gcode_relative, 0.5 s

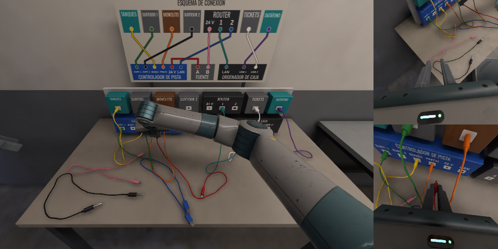R 726 145 101, 56 6 -82, 10 -99 0, 11. L 504 554 244, 47 -33 -82, -57 -82 0, 29. Base. Head 0 36. Camera 140 2 590, 81 0 -59, 0 -100 0

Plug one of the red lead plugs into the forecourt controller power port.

T1 G91 G1 X44.0 Y-23.1 Z-16.5 A-0.1 B-0.1 C-2.6 S0.0
